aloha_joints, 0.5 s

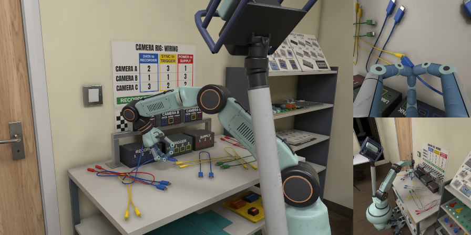R joints -26 32 64 -22 102 -28, 470 136 901, -30 -46 -83, 48 68 -55, 2, tips 0 -7 131, 9 4 132, -8 4 132. Torso joints 91. Base. Camera -403 773 1296, 77 -61 -20, -62 -79 0
[-0.452, 0.559, 1.112, -0.388, 1.781, -0.480, 0.01, 0.000, -0.007, 0.131, 0.009, 0.004, 0.132, -0.008, 0.004, 0.132, 0.091, 0.000, 0.000, 0.000]

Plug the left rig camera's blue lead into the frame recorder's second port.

[-0.604, 0.379, 1.381, -0.681, 1.537, -0.598, 0.00, 0.000, -0.006, 0.130, 0.003, 0.002, 0.128, -0.001, 0.001, 0.128, 0.091, 0.000, 0.000, 0.000]
